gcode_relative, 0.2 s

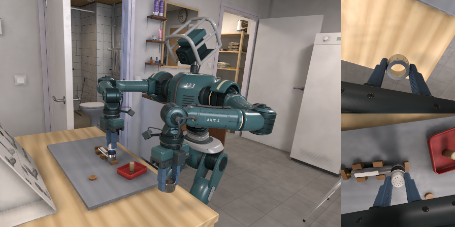R 482 -35 94, 0 1 -100, 0 100 1, 25. L 519 341 106, -1 0 -100, -100 0 1, 43. Base. Camera 963 755 467, -70 -67 -24, -70 71 7

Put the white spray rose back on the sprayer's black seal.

T1 G91 G1 X-0.8 Y0.2 Z-3.0 A0.0 B0.0 C0.0 S0.0
T2 G91 G1 X0.0 Y0.0 Z0.0 A0.0 B0.0 C0.0 S33.5
